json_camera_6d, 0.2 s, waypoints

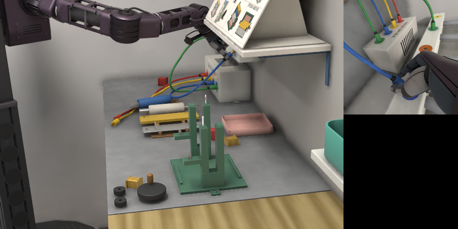R 188 -199 1816, 65 75 14, 0 -19 98, 6, tips 13 27 105, 13 52 106, 5 37 55, -8 35 49, -18 34 44. Base. Camera 1447, -5 -94 -34
{"arm": {"position": [0.188, -0.199, 1.816], "rotation": [-0.762, 0.635, 0.128, 0.004, -0.193, 0.981], "gripper": 0.006, "thumb": [0.013, 0.027, 0.105], "index": [0.013, 0.052, 0.106], "middle": [0.005, 0.037, 0.055], "ring": [-0.008, 0.035, 0.049], "little": [-0.018, 0.034, 0.044]}, "base": [0.000, 0.000, 0.000]}

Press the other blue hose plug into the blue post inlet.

{"arm": {"position": [0.188, -0.199, 1.816], "rotation": [-0.763, 0.634, 0.129, 0.004, -0.194, 0.981], "gripper": 0.000, "thumb": [0.016, 0.032, 0.103], "index": [0.014, 0.046, 0.104], "middle": [0.005, 0.037, 0.056], "ring": [-0.009, 0.035, 0.050], "little": [-0.018, 0.034, 0.045]}, "base": [0.000, 0.000, -0.001]}
